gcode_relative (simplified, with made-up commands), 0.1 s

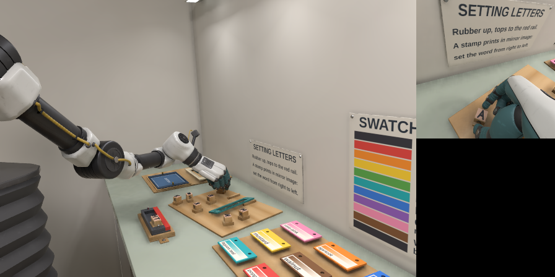R 641 -370 33, 43 -1 -90, -3 -100 0, 16, tips 15 25 124, 15 69 126, 7 43 74, -10 40 66, -21 39 59. Base. Camera -368 -767 409, 90 39 -18, 38 -92 -7

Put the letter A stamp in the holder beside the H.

G91 G1 X0.0 Y0.0 Z0.0 A0.0 B0.0 C0.0 S8.3
